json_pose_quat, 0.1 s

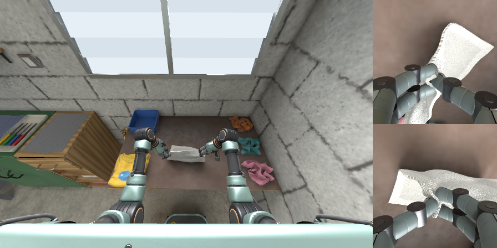R 480 -105 151, 7 40 -91, -22 90 38, 0, tips 0 -5 141, 12 9 145, -12 9 145. L 482 116 151, 7 -35 -93, 97 24 -2, 0, tips 0 4 142, 12 -5 145, -12 -5 144. Base. Head 0 50. Camera 131 0 857, 64 0 -77, 0 -100 0
{"right": {"position": [0.480, -0.105, 0.151], "rotation": [0.055, -0.100, 0.973, 0.202], "gripper": 0.000, "thumb": [0.000, -0.005, 0.141], "index": [0.012, 0.009, 0.145], "middle": [-0.012, 0.009, 0.145]}, "left": {"position": [0.482, 0.116, 0.151], "rotation": [0.137, 0.604, 0.776, -0.121], "gripper": 0.000, "thumb": [0.000, 0.004, 0.142], "index": [0.012, -0.005, 0.145], "middle": [-0.012, -0.005, 0.144]}, "base": [0.000, 0.000, 0.000], "head": [0.001, 0.874]}

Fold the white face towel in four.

{"right": {"position": [0.462, -0.105, 0.132], "rotation": [0.050, -0.099, 0.973, 0.203], "thumb": [0.000, 0.016, 0.128], "index": [0.012, -0.011, 0.135], "middle": [-0.012, -0.011, 0.134]}, "left": {"position": [0.463, 0.117, 0.132], "rotation": [0.140, 0.602, 0.776, -0.125], "thumb": [0.000, -0.019, 0.127], "index": [0.012, 0.014, 0.134], "middle": [-0.012, 0.012, 0.135]}, "head": [0.001, 0.872]}
